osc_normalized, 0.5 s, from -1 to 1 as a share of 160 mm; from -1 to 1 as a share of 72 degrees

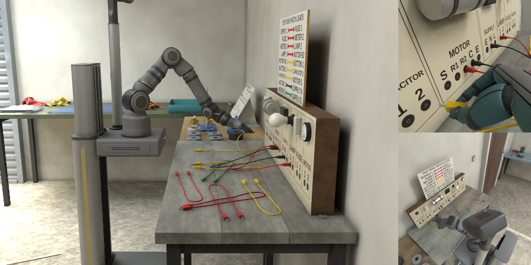R 590 30 114, 82 21 -54, 25 -97 0, 0, tips 14 31 104, 14 49 105, 5 34 54. Base. Camera 367 -1822 499, -1 98 -21, 100 1 0

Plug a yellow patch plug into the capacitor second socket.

[0.239, 0.011, -0.172, 0.005, 0.002, -0.111, 1.00, 0.000, 0.000, 0.000, 0.000, 0.000, 0.000, 0.000, 0.000, 0.000, 0.000, 0.000, 0.000]
